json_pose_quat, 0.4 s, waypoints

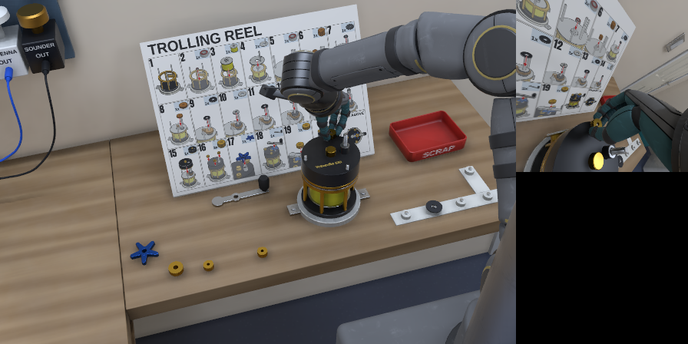R 533 75 961, 0 0 -100, 63 -78 0, 11, tips 13 27 105, 19 51 105, 5 50 105. Base. Camera -220 350 1658, 70 -13 -70, -23 -97 -6
{"arm": {"position": [0.533, 0.075, 0.961], "rotation": [0.001, -0.942, -0.335, 0.001], "gripper": 0.011, "thumb": [0.013, 0.027, 0.105], "index": [0.019, 0.051, 0.105], "middle": [0.005, 0.050, 0.105]}, "base": [0.000, 0.000, 0.000]}

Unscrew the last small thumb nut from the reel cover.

{"arm": {"position": [0.531, 0.076, 0.961], "rotation": [0.002, -0.653, -0.757, 0.001], "gripper": 0.000, "thumb": [0.014, 0.042, 0.100], "index": [0.019, 0.046, 0.103], "middle": [0.005, 0.044, 0.102]}}
